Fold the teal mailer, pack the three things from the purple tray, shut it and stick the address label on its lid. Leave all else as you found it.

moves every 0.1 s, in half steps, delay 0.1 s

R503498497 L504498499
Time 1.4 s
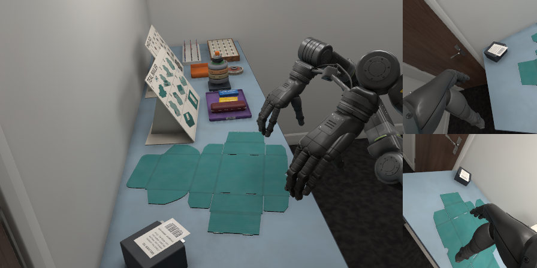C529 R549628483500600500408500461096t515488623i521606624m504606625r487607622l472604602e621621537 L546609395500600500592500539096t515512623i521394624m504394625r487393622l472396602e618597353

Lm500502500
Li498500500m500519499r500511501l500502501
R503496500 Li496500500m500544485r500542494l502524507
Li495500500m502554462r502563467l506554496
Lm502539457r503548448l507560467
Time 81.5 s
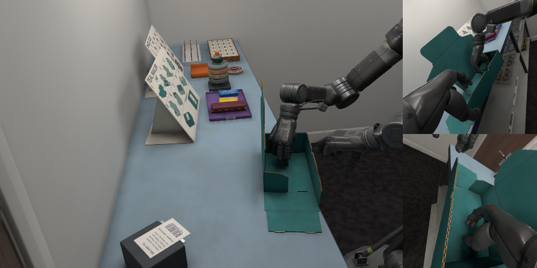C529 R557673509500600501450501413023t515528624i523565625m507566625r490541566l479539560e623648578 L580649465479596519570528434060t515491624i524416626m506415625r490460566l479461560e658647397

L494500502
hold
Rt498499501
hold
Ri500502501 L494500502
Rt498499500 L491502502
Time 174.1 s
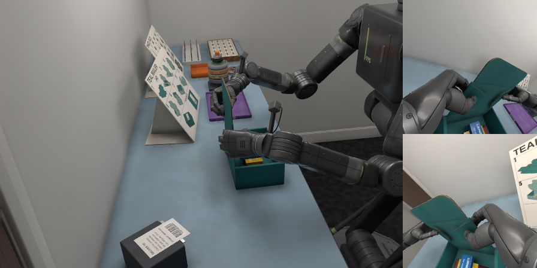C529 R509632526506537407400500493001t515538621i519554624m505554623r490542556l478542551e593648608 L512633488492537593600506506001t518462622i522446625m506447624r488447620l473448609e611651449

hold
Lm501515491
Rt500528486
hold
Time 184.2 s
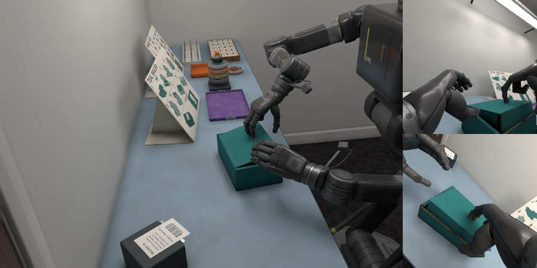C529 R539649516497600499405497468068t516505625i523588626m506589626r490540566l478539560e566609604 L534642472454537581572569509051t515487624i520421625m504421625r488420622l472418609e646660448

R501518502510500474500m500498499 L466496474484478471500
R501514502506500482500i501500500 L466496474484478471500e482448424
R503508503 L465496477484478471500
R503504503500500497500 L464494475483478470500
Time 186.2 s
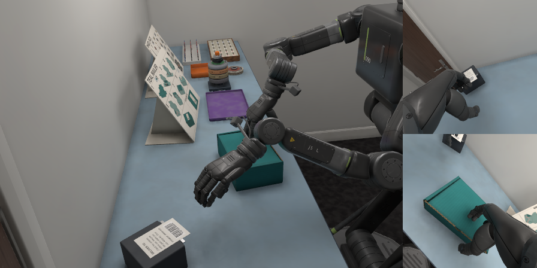C529 R540653516516599505407517469068t516505625i524588625m506588625r490540566l478539560e566609600 L490650437466593488577535554050t515486624i520421625m504421625r488420622l473418609e598638443

L446524459478484505500
L443532456483492511500
L459528466489498512500
L481514487
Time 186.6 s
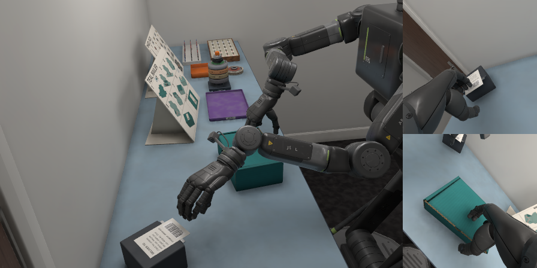C529 R540653516516599505407517469068t516505625i524588625m506588625r490540566l478539560e566609600 L480654429466590473570544556050t515486624i520421625m504421625r488420622l473418609e592635447

Ri499500500
hold
hold
hold
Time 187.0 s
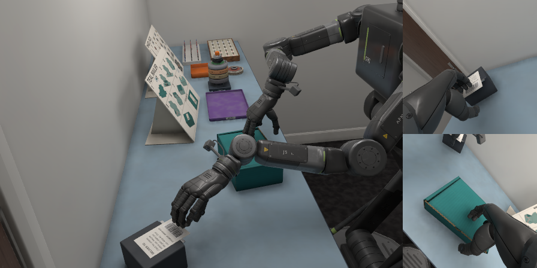C529 R540653516516599505407517468068t516505625i523588625m506589625r490540566l478539560e566609600 L478656427463588471569547555050t515486624i520421625m504421625r488420622l473418609e591635448

hold
Ri501500500m501500501 L504496502
L505494503
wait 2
R504500502i500499500m500500501 L500496500r500501500
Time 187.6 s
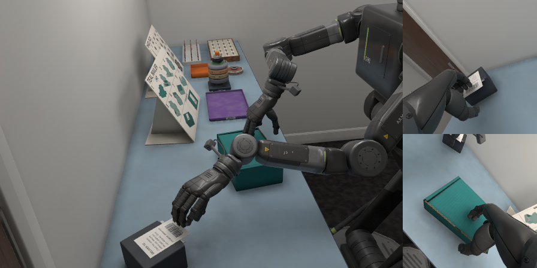C529 R540653516516599506407517469068t516505625i524588625m507589625r490540566l478539560e566609600 L478656427463588471569547555050t515486624i520421625m504421625r488420622l473418609e592635448

R504486502t499505500i500494500m500494500e496486498 L484500487t500495500i501505500m500505500r500505500l500504500
R503470503499498498500t499511500i500488500m500488500 L466502474
R492464506498490501500t500511500i500488500m500488500 L459502469t500495500i500505500m500505500r500505500l500504500
R485470513497482503500t500510500i500488500m500488500 L464500472t500496500i500504500m500505500r500505500l500504500
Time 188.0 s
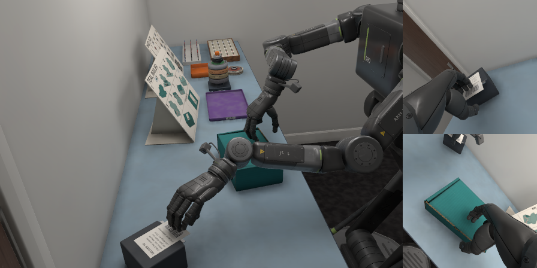C529 R540650516516599506407517468052t515513625i524579625m507580625r490540566l478539560e565607600 L473657423463588471569547555041t515482624i521425625m504425625r488425622l473421609e589633449

R478482518495472504500t500510500i500495500m500495500 L476498481t500497500i500504500m500505500r500505500l500505500
R474490522495466507500t500503500i500495500m500495500 L487494490t500497500i500504500m500505500r500505500l500504500
R472494523495462507500t500503500 L496490498t500497500i500504500m500505500r500505500l500505500
R471494524495462507500t500502499m500498499 L500486500t500497500i500504500m500505500r500505500l500505500
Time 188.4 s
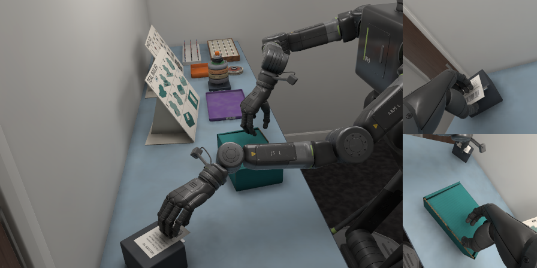C529 R534647520511599506416513447033t515522625i524570625m507570626r490540566l478539560e566605608 L468657419463588471569547555031t515477624i521431625m504432625r488432622l473428609e583626451

R469494523495464507500t501508498i499496499m500496498r500500498l501501498 L504486502t500496500i500504500m500505500r500505500l500505500
R469496523495464507500t500502500i500499500m500499500r500500501l501500500 L505484503t500496500i500504500m500505500r500505500l500505500
R469496523495462507500t500505500i500498500m500497500r500500499l500500499 L505484503t500496500i500504500m500505500r500505500l500505500
R471496524495462504500t500498501i500502501m500501501r500500501l500500501 L505486503t500496500i500504500m500505500r500505500l500505500
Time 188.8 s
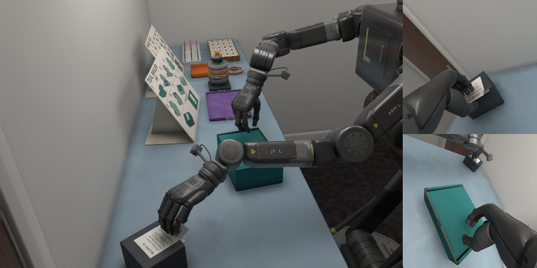C529 R527646524506600506432508427026t515527624i524567625m507568625r490540566l479539559e567605613 L469654420463588471569547555020t515473624i521436625m504439625r488439622l473434609e583626451

R469496523495462504500i500502500 L504488502t500496500i500504500m500505500r500505500l500505500
R471496521495462504500t500497500 L503492503t500496500i500504500m500505500r500505500l500505500
R471496521497462503500 L504494502t499496500i500504500m500505500r500505500l500505500
R471494518496462501500 Lt499496500i500505500m500505500r500505500l500505500
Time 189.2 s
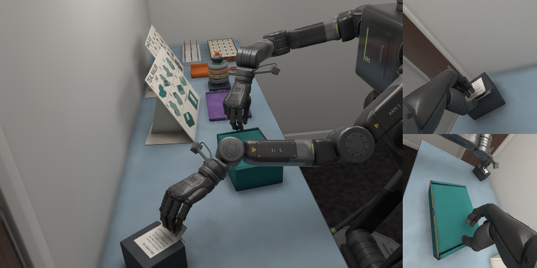C529 R522646527503600504450505413029t515525624i524569625m507569625r490540566l479539560e568605616 L469653420463588471569547555011t516469624i521441625m504444625r488444622l473440609e583626450

R470494517496460501500 L504496502t500495500i500505500m500505500r500504500l500505500
R470494517496460501500 L503496503t500495500i500505500m500503500l500505500
R471494518497462503500 Lt500495500i500505500
R471494518497462503500 L503494503t500495500
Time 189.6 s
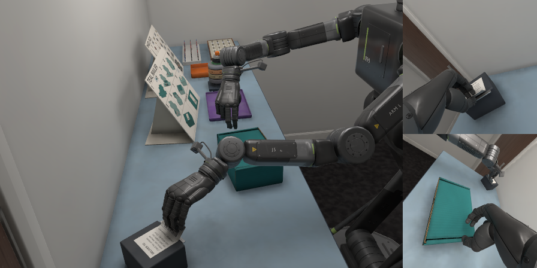C529 R515645531501600502478502403029t515524624i524569625m507569625r490540566l479539560e567605613 L469653420463588471569547555001t515463625i521447626m504449626r488449622l473447609e584626450

R471494518497462503500 Lt500494500
R471494518497462503500 L503494500t501497499i500502499m500502499r500503500l500502500
R483496511498474501500 L499484498t501492497i499505498m500504498r500504500l500504500
L497474497t502487495i499508497m500506497r500503499
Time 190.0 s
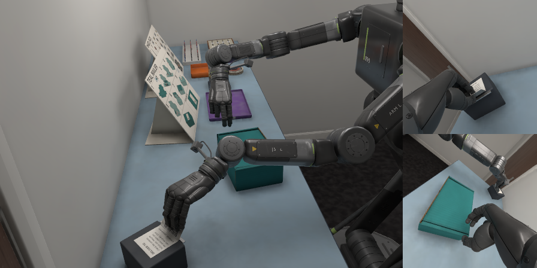C529 R509644534500600500500500400029t515524624i524569625m507569625r490540566l479539560e566604608 L469653420463588471569547555000t515462625i521448626m504448626r488450622l473448610e584626450

R503498503 L492464494t502485494r500503498
L490458490i499508497m501506497r500502499
L485452489r500501500
L485450489t501487495
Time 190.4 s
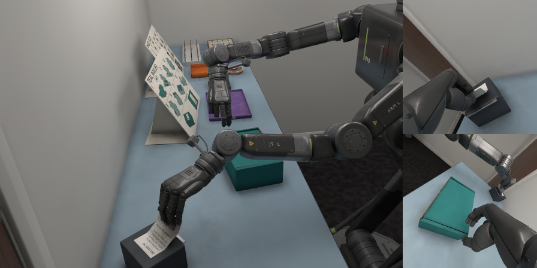C529 R509644534500600500502500400029t515524624i524569625m507569625r490540566l479539560e565604606 L466645417463588471569547555000t515460624i520449625m504449626r488454621l473451609e580621450

R501498502 L487446490
L491442492r500501500
L496436498
L501436502
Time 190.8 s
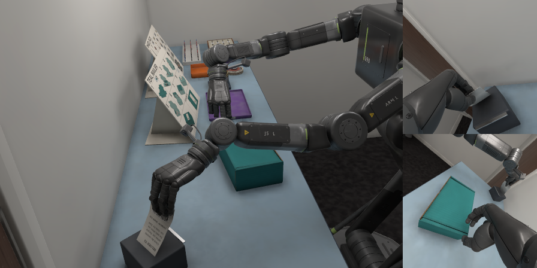C529 R509645534500600500502500400029t515524624i524569625m507569625r490540566l479539560e565604606 L464635416463588471569547555000t515460624i520449625m505449626r488454621l473451609e577614450

L504454502
L504478502
hold
hold
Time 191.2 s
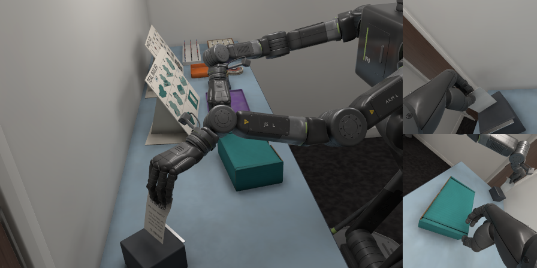C529 R509644534500600500502500400029t515524624i524569625m507569625r490540566l479539560e565604606 L464629416463588471569547555000t515460624i520449625m505449626r488454621l473451609e577612450

L524496532497504503500e521534485
L546494566497508505500e544566474
Re499496498 L565496589496512508500
L570494595496512511500
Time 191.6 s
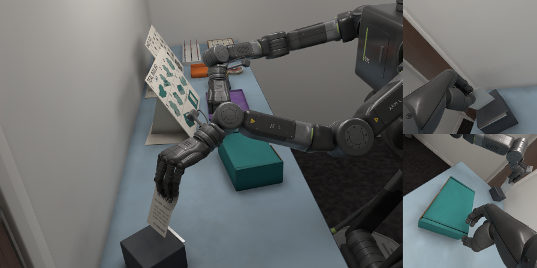C529 R509645534500600500502500400029t515524624i524569625m507569625r490540566l479539560e565604606 L469629423460587471570549552000t515460624i520449625m505449626r488454621l473451609e581619447

L571496599495512509500
L571496602495514509500
L571496602495514509500
L572496601495512509500
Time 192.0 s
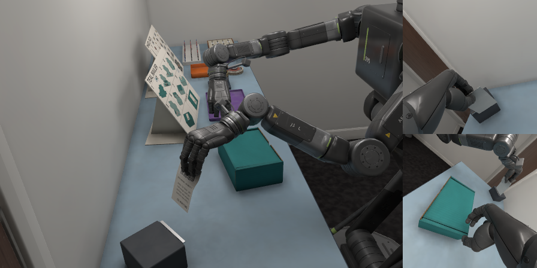C529 R509644534500600500502500400029t515524624i524569625m507569625r490540566l479539560e565603606 L482628442451583472570556544000t515460624i520449625m505449626r488454621l473451609e591633445

L574496602496512508500
L571494599496512508500
L571494599495514509500e531534513
L571496602495514509500t500488496i500509497e528530516
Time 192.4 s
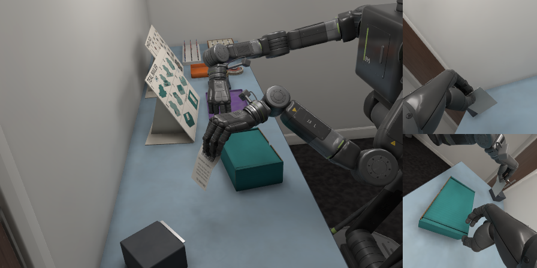C529 R509644534500600500502500400029t515524624i524569625m507569625r490540566l479539560e565603606 L496627461444579474570562537000t515460624i520449625m505449626r488454621l473451609e599642447

L571498602495514509500e528530518
L570500601495514512500e527532524
L570500601495514512500e527532527
L570502601495516512500e524528529
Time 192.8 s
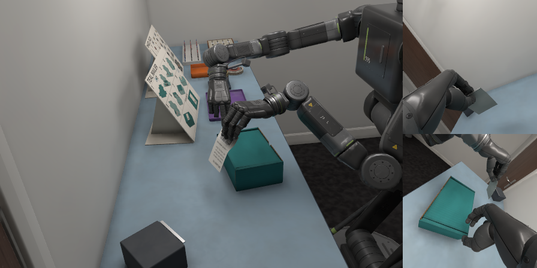C529 R509645534500600500502500400029t515524624i524569625m507569625r490540566l479539560e565603606 L511627483435572477567569526000t515461624i521450626m505450626r488454621l473451609e607650451

L570500601493516511500
L568502602493516511500
L552502592495512509500
L527502577
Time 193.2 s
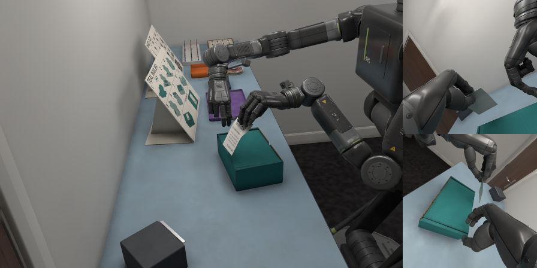C529 R509644534500600500502500400029t515524624i524569625m507569625r490540566l479539560e565603606 L523627502428566481564575517000t515461624i521450626m505450626r488454621l473451609e611655459

L505504550
L499506524500502500500
L499508506
L503510497e502498490
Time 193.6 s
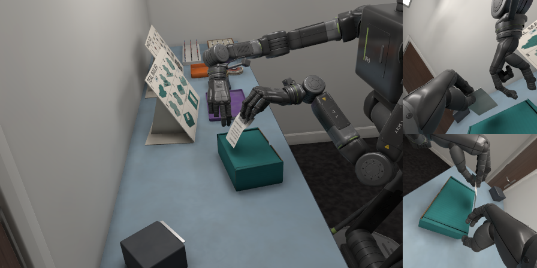C529 R509644534500600500502500400029t515524624i524569625m507569625r490540566l479539560e565603606 L523629509427566482564575516000t515461624i521450626m505450626r488454621l473451609e610656464

R507500484 L504514499
R511506463 L506522501
R514510445 L508528501
R515512439 L511528501
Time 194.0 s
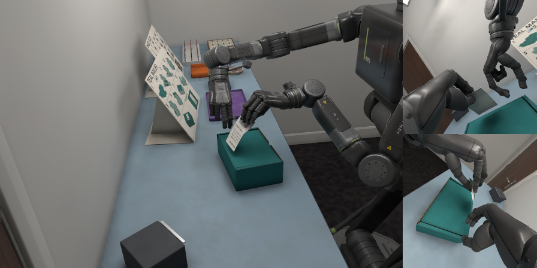C529 R510646528500600500502500400029t515524624i524569625m507569625r490540566l479539560e565604602 L524633509427566482564575516000t515461624i521450626m505450626r488454621l473451609e613657462

R515512436 L517526502
R516512438 L524524504
R514512442e499498457 L528524506
R512512449 L529526507t501486495m500504498
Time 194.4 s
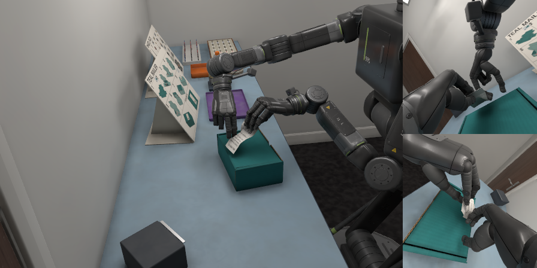C529 R513649516500600500502500400029t515524624i524569625m507569625r490540566l479539560e564605593 L528639510427566482564575516000t514461624i521450626m505450625r488454621l473451609e618659461

R510514456m500501500 L528530506
R510518458 L524534507e525504493
R509520467 L521536506e524504491
R504520483i500504501 L517534504i499508497m500506498e519504492
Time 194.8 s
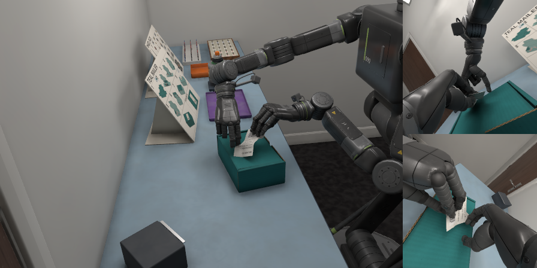C529 R514651508500600500502500400027t515525624i524564624m507570625r490540566l479539560e564605588 L532644510427566481564575516000t514462625i521450625m504449626r487454621l473451609e622660460

R502522493500502500500i500509502 L515534506i499506497e519506495
R500522497i500511503 L512530508t502484495r501502499e516504497
R499518496i500513502 L511520507l498499500
Ri500514502 L508510506i499507498r501504498
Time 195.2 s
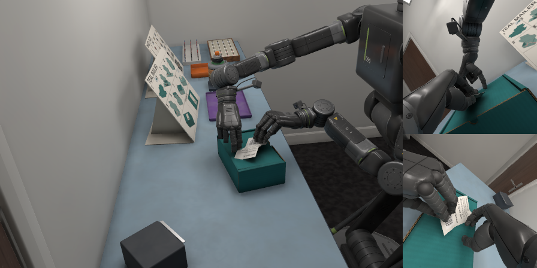C529 R515654507500600499502499400027t515524624i523564625m507569625r490540566l479539560e565607586 L534651510427565481564576515000t514461625i521449625m504449626r487453621l473452609e625661459

Ri500510501 Lt501484494r500501500l500499500
Rt499502500 Li499510496m500506497
Ri501504501m500501501
Rt500507499i500498500m500498500r500500499l500500499
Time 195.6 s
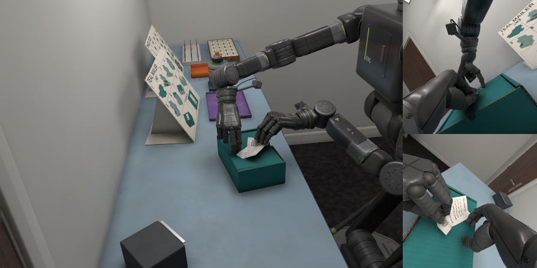C529 R514654507500600499501499400031t516523624i523571625m507568625r490540566l479539560e565606585 L535652511427566482564575516000t515461625i521451625m503450626r488455621l473451609e626661459

Rt500512498i500495499m500496499r500500497l500500497 Li499506497
Rt500515497i500494499m499495499l501500497 L497500497
Rt500509498m500498499r500500497 L497500497
Rt499500500i500498500m500501500r500500497l501501497
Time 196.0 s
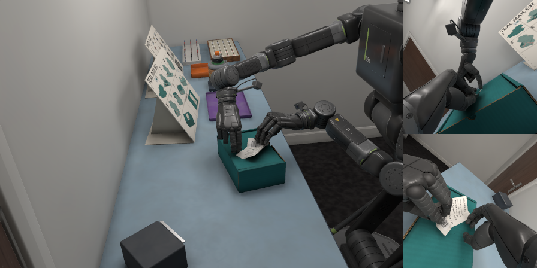C529 R514654505500600499501499400014t516536622i523566624m506564624r490540563l479539557e565607585 L534652510427566482564575516000t515461625i521451625m503450626r488455621l473451609e626661458

Rt499489502i501503501m500506501r500500502l500500502
Ri501504501r500500502l500500503
Rt500491502i501504502m500504502
Rt500492502i501504502m500503502r500500502l500500502 L500498500
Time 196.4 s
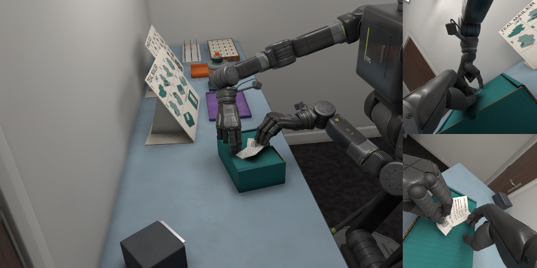C529 R514654506500600499501499400024t515529623i523567625m506568624r490540564l479539559e565607585 L534652510427566482564575516000t515461625i521451625m503450626r488455621l473451609e626661458

Rt500492502i501504501 L499494498
Rt499493501m500503501 L499490498
Ri501505500 L497486497
Rt499493501 L497486497i500505498m501504498
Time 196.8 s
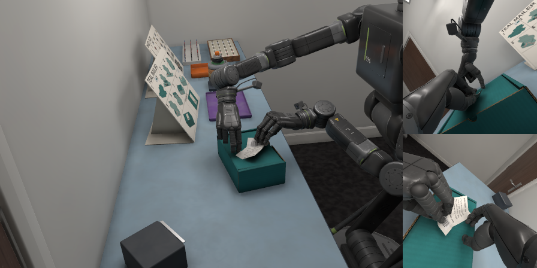C529 R514654506500600499501499400027t515526624i524569625m506568625r490540566l479539560e565606585 L534650510427566482564575516000t515461625i521451625m503450626r488455621l473451609e626661458

Rt499493501 L497486497
Rt499492501m501504502 L497488497
Ri500502501 L497488497
L497488497
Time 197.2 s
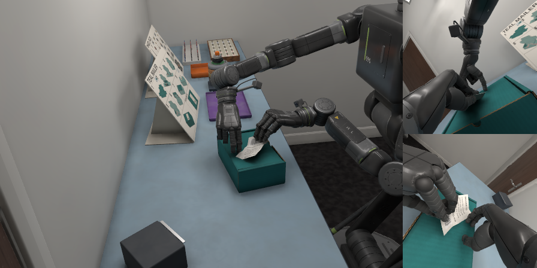C529 R514654506500600499501499400029t515526624i524571625m506568625r490540566l479539560e565606585 L534648509427566482564575516000t515461625i521451625m504450626r488454621l473451609e625661458

Rt499492501i500501501m500505502 L499488496
Rt499494501 L499488496
Rt499495501 L499488496
Rt500496501 L499486496
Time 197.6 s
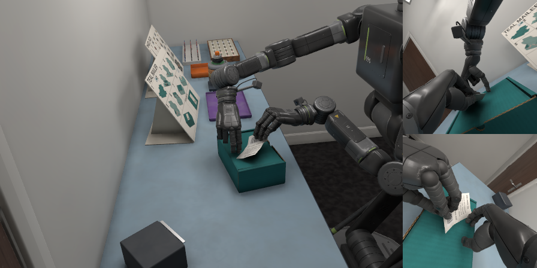C529 R514654506500600499501499400033t515522625i524570626m506569625r490540566l479539560e565606585 L533646508427566482564575516000t515461625i521451625m504450626r488454621l473451609e624660458

Rt500497501i500501500 L498486494
Ri500500499 L498486494
Rt500497500m501505501 L499488496
Rt500498500i500499500 L499488496
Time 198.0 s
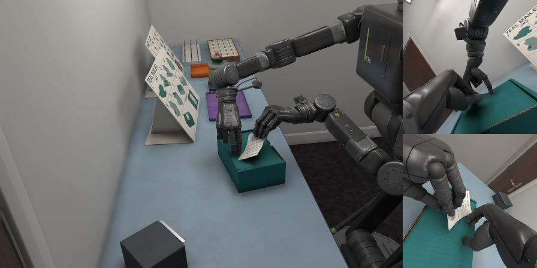C529 R514654506500600500501500400032t515522625i524570625m506569625r490540566l479539560e565606585 L533644507427566482564575516000t515461625i521451625m504450626r488454621l473451609e624660457

L499488496
R502514506 L499488496
Rt500499500i500499500m500504502 L499490496
L499492498t502484494r501501499
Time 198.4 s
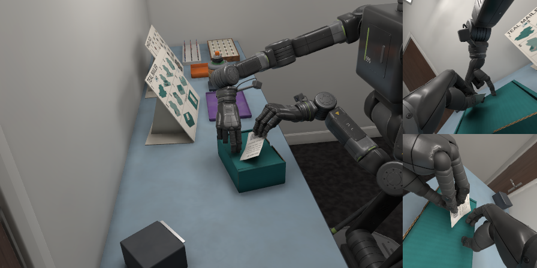C529 R514654506500600500501500400032t515523625i524570626m507570625r490540566l479539560e565606585 L533642506427566482564575516000t515461625i521451625m504450626r488454621l473451609e623660457

hold
Rt500500501
hold
Rt500501500
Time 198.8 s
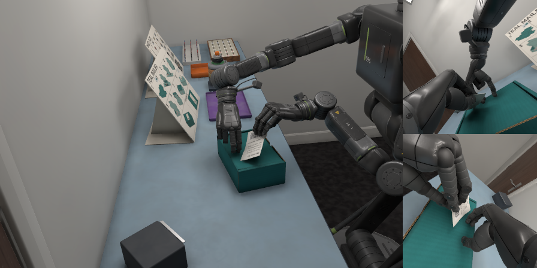C529 R514654506500600499501499400032t515523625i524569626m507570625r490540566l479539560e565606585 L533641506427566482564575516000t515461625i521451625m504450626r488454621l473451609e623660457

hold
Rm500503502
Rt500501500 L501500502
Rm500503502
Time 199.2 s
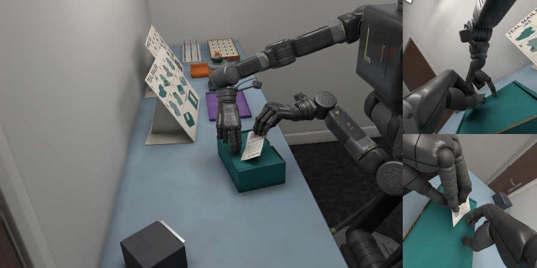C529 R514654506500600499501499400032t515523625i524569626m506570625r490540566l479539560e565606585 L533641506427566482564575516000t515461625i521451625m504450626r488454621l473451609e623660457

Rt500502500
hold
Rm500502502
hold
R502502506t500503500 L500488503
